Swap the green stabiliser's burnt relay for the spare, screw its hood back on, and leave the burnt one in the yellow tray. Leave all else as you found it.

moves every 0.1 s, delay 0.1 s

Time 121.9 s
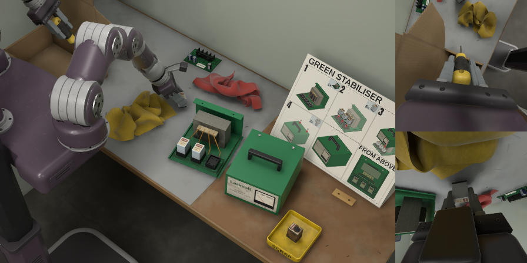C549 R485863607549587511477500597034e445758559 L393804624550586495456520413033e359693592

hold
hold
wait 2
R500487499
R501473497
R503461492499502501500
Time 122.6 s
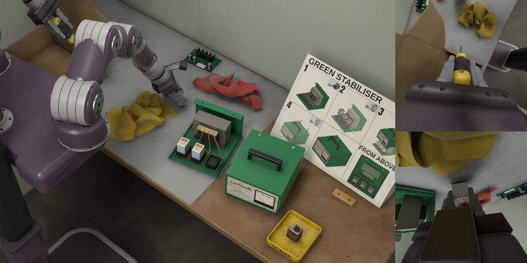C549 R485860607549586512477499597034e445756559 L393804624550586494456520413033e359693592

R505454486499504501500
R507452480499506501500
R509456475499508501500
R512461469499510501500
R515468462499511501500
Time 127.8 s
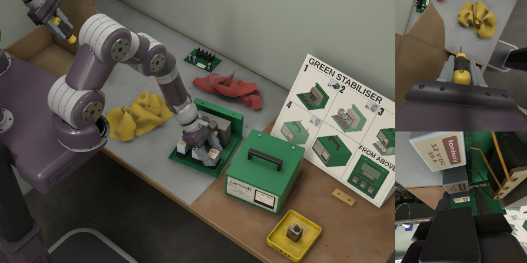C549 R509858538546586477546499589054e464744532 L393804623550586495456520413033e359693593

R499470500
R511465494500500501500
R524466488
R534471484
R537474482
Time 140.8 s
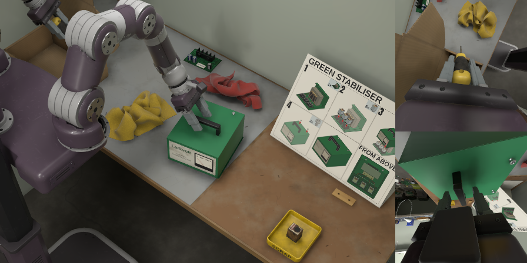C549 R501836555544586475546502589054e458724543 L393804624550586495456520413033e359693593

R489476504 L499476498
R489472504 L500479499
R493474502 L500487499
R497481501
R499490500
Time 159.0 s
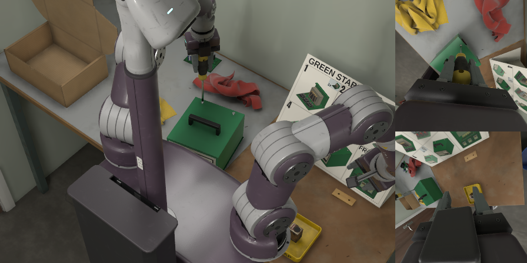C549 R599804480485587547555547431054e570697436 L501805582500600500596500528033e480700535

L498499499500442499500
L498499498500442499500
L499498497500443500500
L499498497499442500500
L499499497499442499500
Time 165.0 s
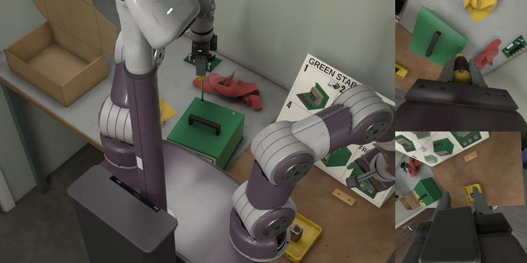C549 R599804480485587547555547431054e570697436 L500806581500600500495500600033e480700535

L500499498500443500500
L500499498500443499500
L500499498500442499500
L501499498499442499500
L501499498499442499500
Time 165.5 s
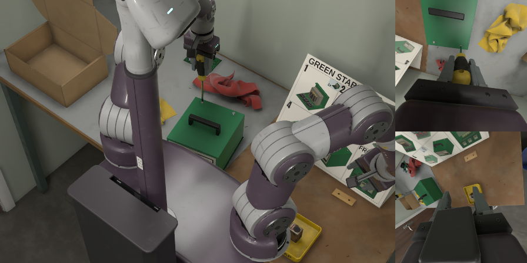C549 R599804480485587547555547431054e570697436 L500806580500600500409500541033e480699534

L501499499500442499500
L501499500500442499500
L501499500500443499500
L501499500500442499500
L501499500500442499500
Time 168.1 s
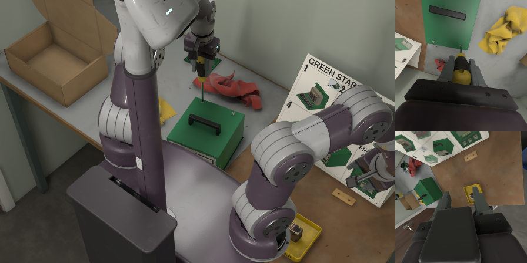C549 R599804480485587547555547431054e570697436 L500807580500600501417499556033e480700535

L499502500500559500500
L499502500500559501500
L500502500500558501500
L500502500500558501500
L500502500500560500500
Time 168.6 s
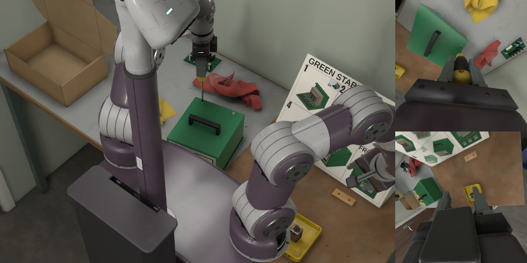C549 R599804480485587547555547431054e570697436 L500807581500600501514500599033e480701535

L500502500499560500500
L501502500500559501500
L501502499500558501500
L501502499500558500500
L501502499500554500500
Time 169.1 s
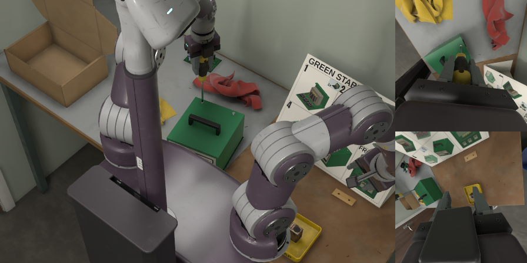C549 R599804480485587547555547431054e570697436 L501807582499600500592500540033e480701536

L500499499500533500500
L499496499500505500500
L499495499500476499500
R499499499 L498497498500453499500
L497498498499444499500
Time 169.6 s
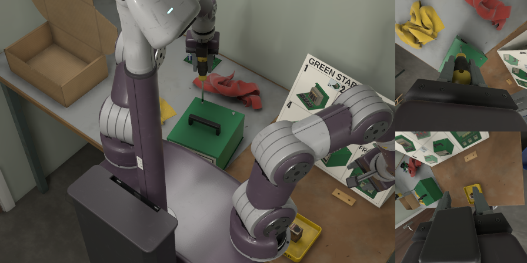C549 R599804480485587547555547431054e570697436 L501806582500600500599500488033e480701535

L497499498499443500500
L498499498500442500500
L499499498500442500500
L499499497500443499500
L499499497500443499500
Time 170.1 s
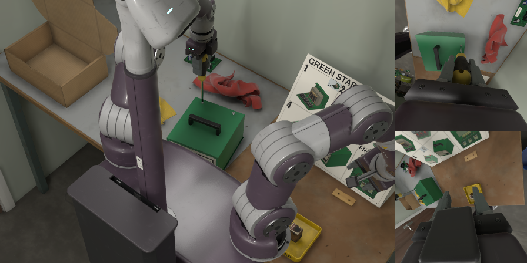C549 R599804480485587547555547431054e570697436 L500806582500600500549500587033e480700535

L499498497499443499500
L500499497499442499500
L500499497500442499500
L501499497500442500500
L501499498499442499500
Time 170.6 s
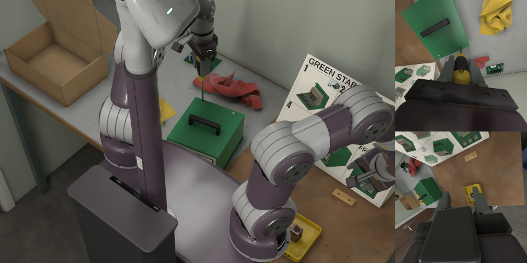C549 R599804480485587547555547431054e570697436 L500806580500600500444500583033e480700534

L501499499499442499500
L501499499500442499500
L501499499500442499500
L501499499500442499500
L501499500500443499500
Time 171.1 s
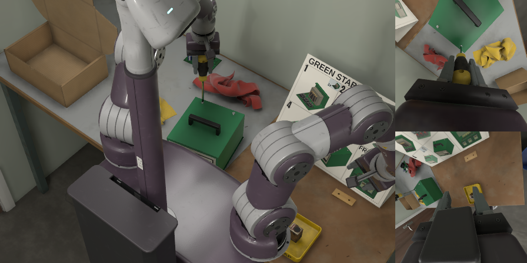C549 R599804480485587547555547431054e570697436 L501806580500600500401500486033e480700534

L501499501500442499500
L500499501500442499500
L500499501500442499500
L500498501500446499500
L500498501500467500500
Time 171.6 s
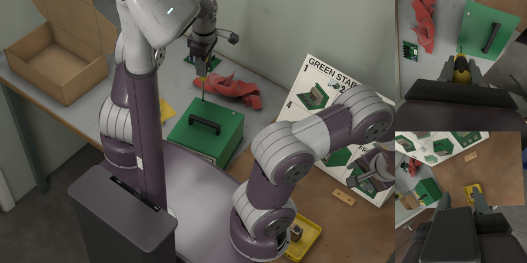C549 R599804480485587547555547431054e570697436 L502806581500600500468500405033e481700535

L499499500500489500500
hold
hold
L499502499500500500500
L499505498500504500500
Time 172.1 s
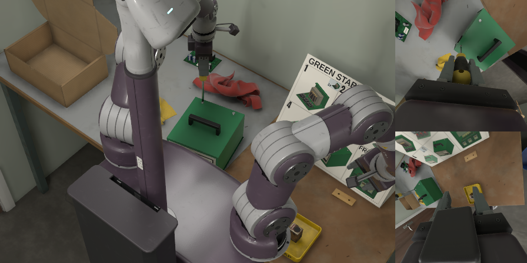C549 R599804480485587547555547431054e570697436 L502806581500600500497500400033e481700535

L499504498500525500500
L500503497500547500500
L499502497500556501500
L499502497500558500500
L498502497500559500500
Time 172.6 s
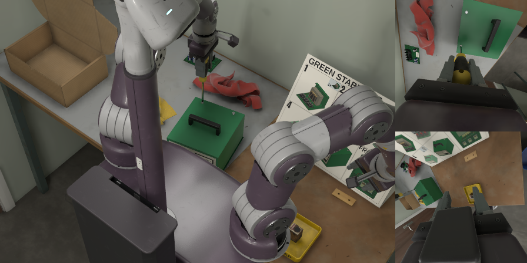C549 R599804479485587547555547431054e570697436 L502807581499600501442500418033e481701535

L498502498500559500500
L498502498499559500500
L498503499499559501500
L498503499500559501500
L498503499500559500500
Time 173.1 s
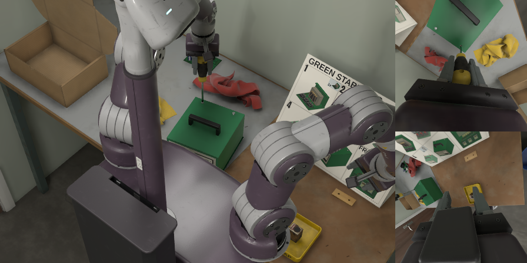C549 R599804480485587547555547431054e570697436 L501807580500600500400500504033e481700535

L498503499500560500500
L498503500500559500500
L499503500499559500500
L499503500500558501500
L500503500500560501500
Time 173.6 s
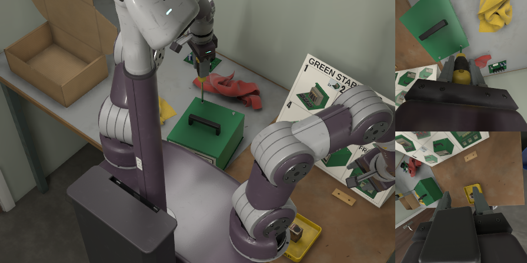C549 R599804480485587547555547431054e570697436 L500807581500600500470500596033e480701535

L500503500500560500500
L500503500500559500500
L500503500500559500500
L501503500500558500500
L501503500500559501500
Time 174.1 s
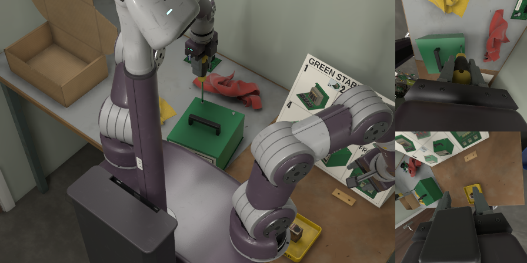C549 R599804479485587547555547431054e570697436 L500807582500600500573500568033e480701536

L502503499500559501500
L501503499500554500500
L500503499500534499500
hold
hold
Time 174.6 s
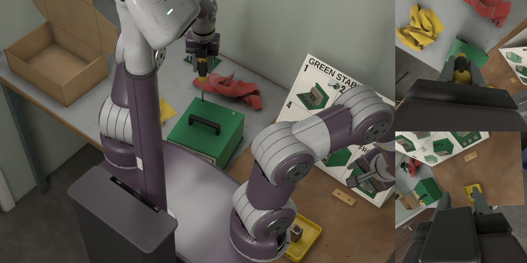C549 R599804479485587547555547431054e570697436 L501807582499600500598501483033e481702536

hold
L500499499500499500500
L500496498500494500500
L498496499500473499500
L497497498500452499500
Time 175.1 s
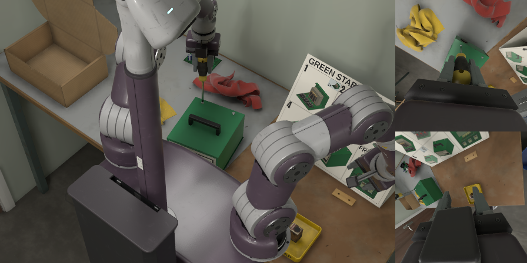C549 R599804480485587547555547431054e570697436 L501806582500600500599501488033e481701535

L497498498499444499500
L498498498499443499500
L498499498500443500500
L498499498500442500500
L499499497500442499500
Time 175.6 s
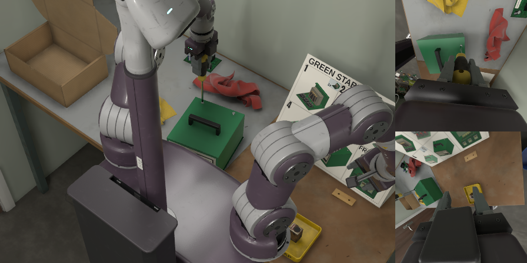C549 R599804480485587547555547431054e570697436 L500806582500600500559500581033e480700535

L499499497500442499500
L499499497499442499500
L500499497499442499500
L500499497499442499500
L500499497500442500500
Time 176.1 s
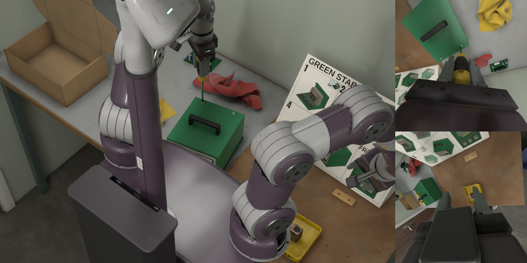C549 R599804480485587547555547431054e570697436 L500806580500600500453500588033e480700535

L501499498500443500500
L502499498500443499500
L501499499500442499500
L501499499500442499500
L501499500500442499500
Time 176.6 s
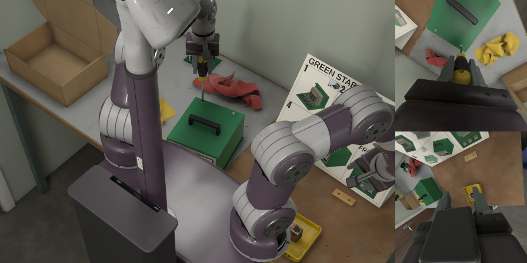C549 R599804480485587547555547431054e570697436 L501806580499600500400499498033e480700534

L501499500500442499500
L500499501500442499500
L500499501500442499500
L500499501500442499500
L500499501500446499500
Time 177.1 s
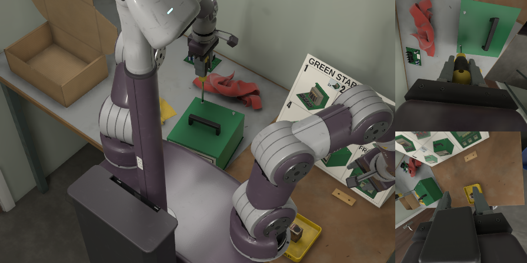C549 R599804480485587547555547431054e570697436 L502806581500600500458500409033e481700535

L499499500500467499500
hold
L499498499501498500500
hold
L500499499
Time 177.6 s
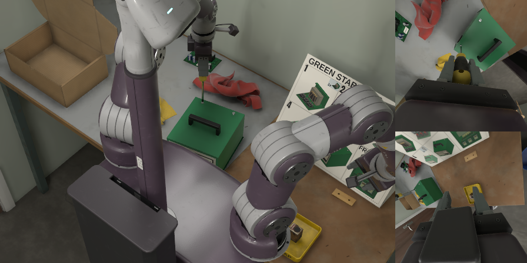C549 R599804480485587547555547431054e570697436 L502806581500600501497501400033e480700535

hold
L499503499
L499505499499504500500
L500504498500522500500
L500504497500542500500
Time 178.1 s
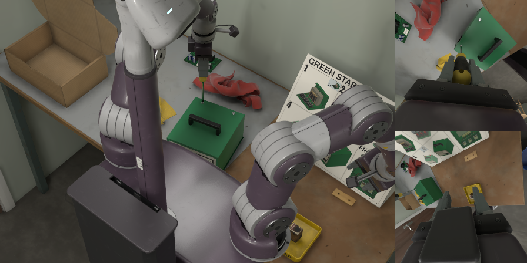C549 R599804479485587547555547431054e570697436 L502807581500600500490500400033e481701535

L500503497500551501500
L499503498499553501500
L498503498499553500500
L498503498499553500500
L498503498500553500500
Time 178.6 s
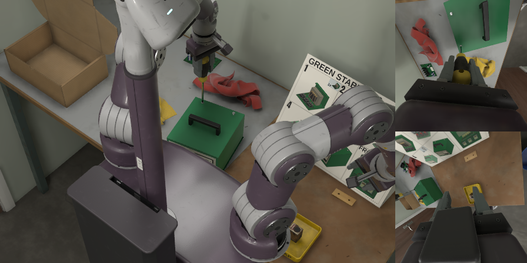C549 R599804480485587547555547431054e570697436 L502807580499600500418500442033e481701535

L498503498500553500500
L498503498500554500500
L498503499500554500500
L498503499499554500500
L498503500499551500500
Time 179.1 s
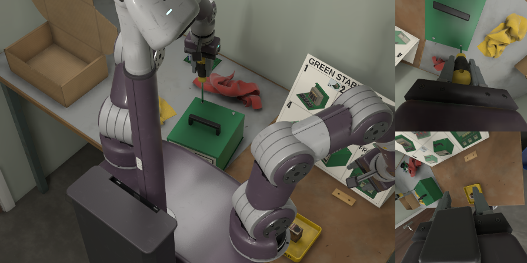C549 R599804479485587547555547431054e570697436 L501807580500600501407499537033e480701535

L499503499500533500500
hold
hold
hold
L499502499499522500500
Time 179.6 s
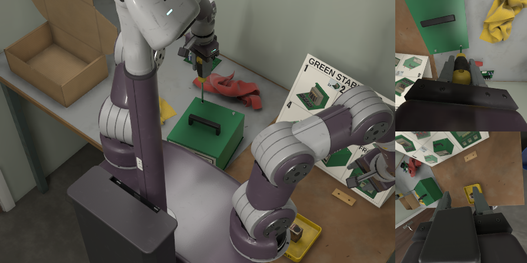C549 R599804479485587547555547431054e570697436 L500807580499600501433499575033e480701535

L498502500499541500500
L498502500499547500500
L499502500500548500500
L500502499500548500500
L500502500500545500500
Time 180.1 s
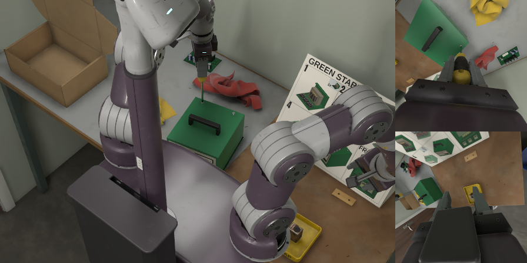C549 R599804480485587547555547431054e570697436 L500807581500600500497500600033e480701535

L500502499500530500500
hold
hold
L499502499500505500500
hold
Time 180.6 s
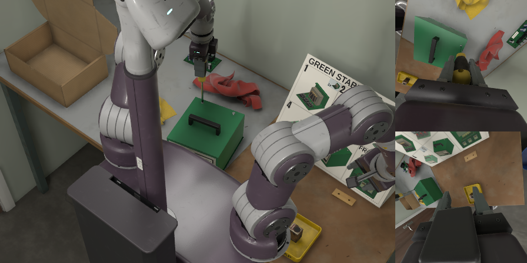C549 R599804479485587547555547431054e570697436 L500807581500600500527500596033e480701535

L499502499500504500500
L500502498500501500500
L500501498500498500500
L499499499499497500500
L499496499499497500500
L499492498500497500500
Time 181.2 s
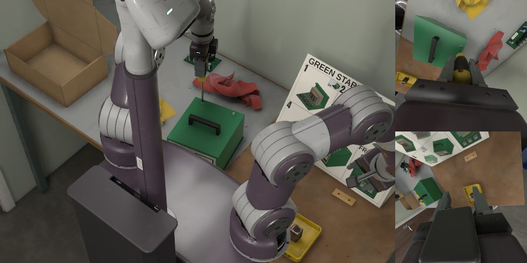C549 R599804480485587547555547431054e570697436 L500807581500600500525500597033e480701535

L499489498500493500500
L501491497500475499500
L503493496500455499500
L506495495499447500500
L508495494499446499500
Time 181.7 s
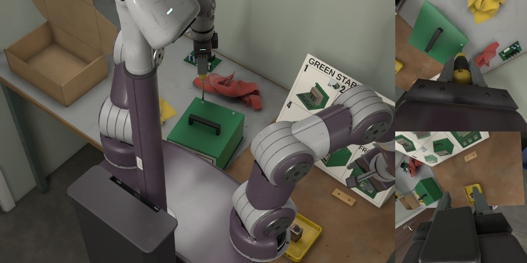C549 R599803479485587547555547431054e570697436 L501803580500600500486500599033e480698533

L510495493500445499500
L512495491500445499500
L514495490499445499500
L516495491499445499500
L517495492500445499500
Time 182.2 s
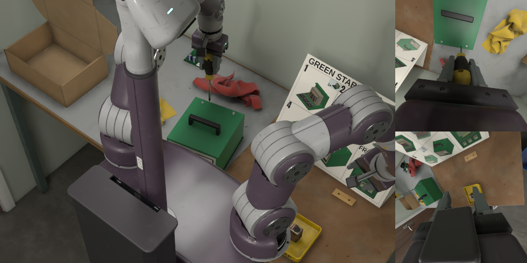C549 R599804480485587547555547431054e570697436 L507801576500600500407500537033e483697531

L517496491500445499500
L517497491500444499500
L517497492500444499500
L516498492499445499500
L515499493499445499500
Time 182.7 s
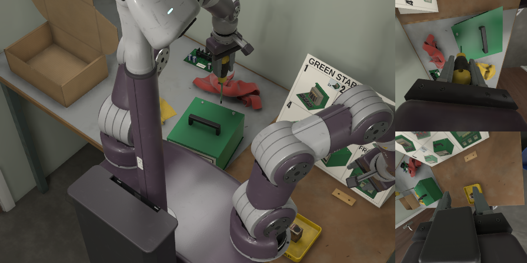C549 R599804480485587547555547431054e570697436 L517800572499600500422500437033e488696528

L513500494500445499500
L511500495500445499500
L510500495500444499500
L507500496500448499500
L504501498500460499500
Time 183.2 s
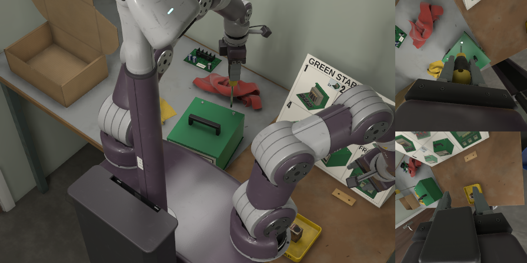C549 R599804480485587547555547431054e570697436 L524800569500600500517500401033e492698527

L502502498500473500500
L501501499500486500500
hold
hold
hold
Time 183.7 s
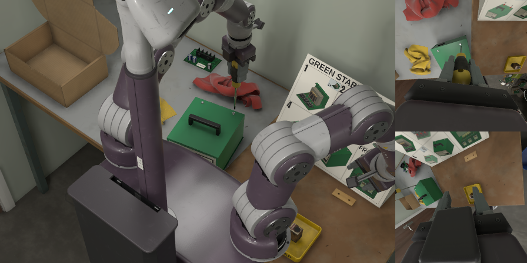C549 R599804480485587547555547431054e570697436 L526801569500600500558500418033e493698527

L498505500
L498510501
L498509501
L499506500
L499506499
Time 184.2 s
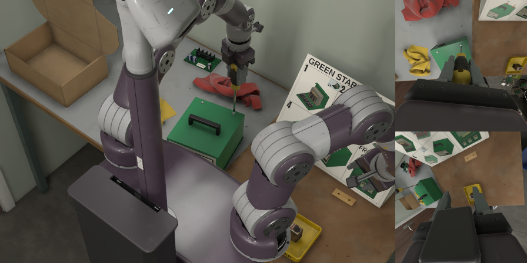C549 R599804480485587547555547431054e570697436 L525804569500600500558500418033e493701528

L499505499
L499503499
L499502499500504500500
L499502498500524500500
L500502498500546501500
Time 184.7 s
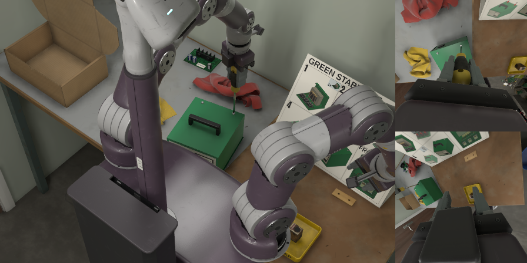C549 R599804479485587547555547431054e570697436 L525806569500600500551500414033e494702528

L500502498500556501500
L499502497500559500500
L499502497500559500500
L499502498500559500500
L498501498500559500500
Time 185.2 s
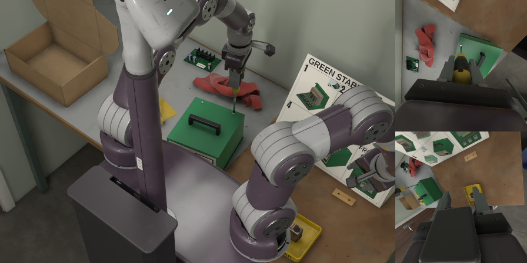C549 R599804479485587547555547431054e570697436 L526806568500600501450500413033e494701528

L498501498500559500500
L498501498500558501500
L498501498500558501500
L498501498500559500500
L497501499500559500500
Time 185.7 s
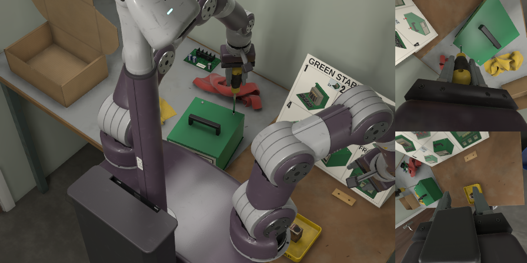C549 R599804480485587547555547431054e570697436 L525806568500600501400500507033e494701527

L497501499499559500500
L498501500500559501500
L498501499500559501500
L498501500500559501500
L498501500500559500500
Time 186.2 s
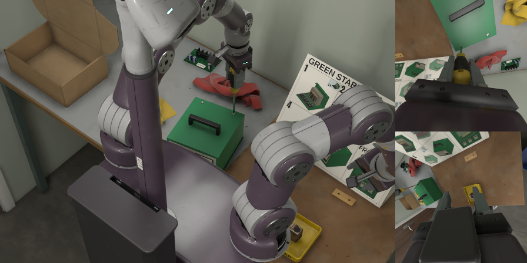C549 R599804480485587547555547431054e570697436 L524806568500600501462499593033e493701528

L498501500500559500500
L499501500500558501500
L500501500500559501500
L500501500500559501500
L500501500500558501500
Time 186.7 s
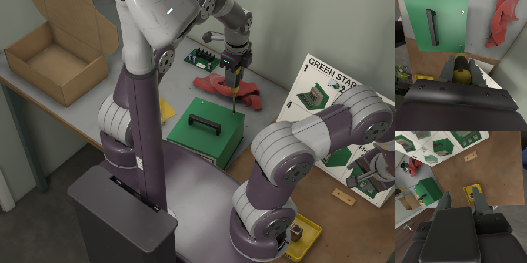C549 R599804480485587547555547431054e570697436 L524806569500600501567500574033e493701528

L500501500500559501500
L500501500500559500500
L500501500500559500500
L500501499500555501500
L500501499500534500500
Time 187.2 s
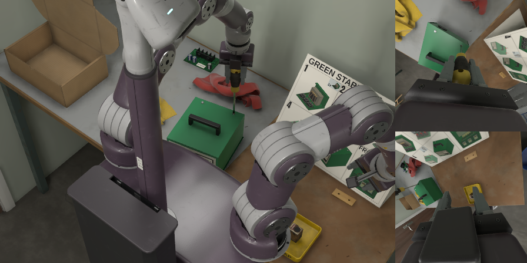C549 R599804479485587547555547431054e570697436 L525806569500600500597500474033e493702529

L499501499500513500500
hold
hold
L499497499500498500500
L499494499500493500500
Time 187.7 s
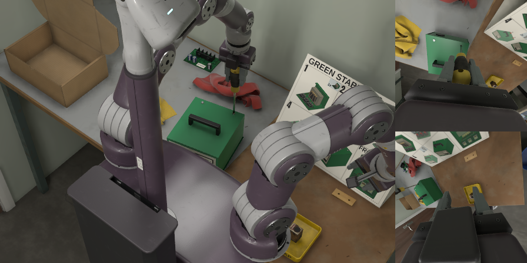C549 R599804479485587547555547431054e570697436 L525806569500600501589500455033e494702528

L498494500499473500500
L497497499499453499500
L497499498500445499500
L497499498500442500500
L498499499499442500500
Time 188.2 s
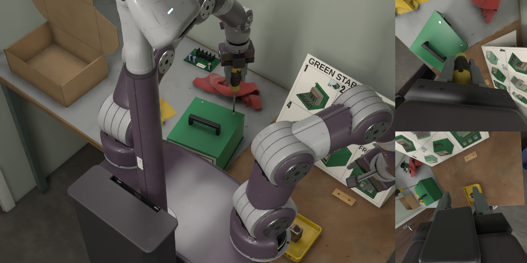C549 R599804480485587547555547431054e570697436 L524805569500600500597500526033e493701528

L498499499499443499500
L498499498500443499500
L498499497500442500500
L499498497499442500500
L500498497499442499500
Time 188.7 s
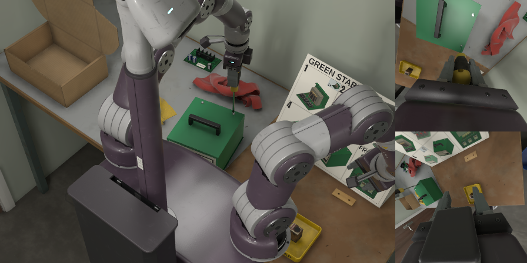C549 R599804480485587547555547431054e570697436 L524805568500600500520500598033e493700528

L500499498500442499500
L500499498500443499500
L501499498499443499500
L501499498499442499500
L501499499499442499500
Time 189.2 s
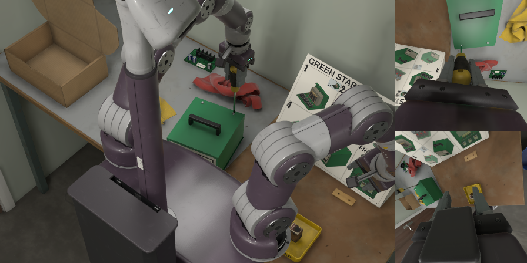C549 R599804480485587547555547431054e570697436 L524805567500600500421500562033e493700527

L501499499500442499500
L501499500500442500500
L501499500499442499500
L500499501500442499500
L500499501500442499500
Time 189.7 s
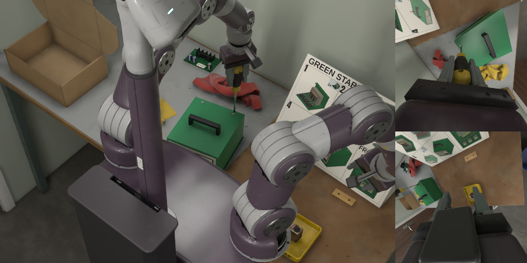C549 R599804480485587547555547431054e570697436 L526805568500600500410500457033e493700527

L500499501500442499500
L499499501500446499500
L499499500500467500500
L499499500500489500500
L499499499500498500500
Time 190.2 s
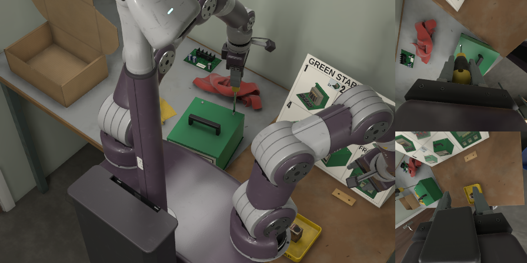C549 R599804480485587547555547431054e570697436 L526805568500600500472500404033e494701528

L499499499
hold
hold
L498502499
L498505499500504500500
L499504499500524500500
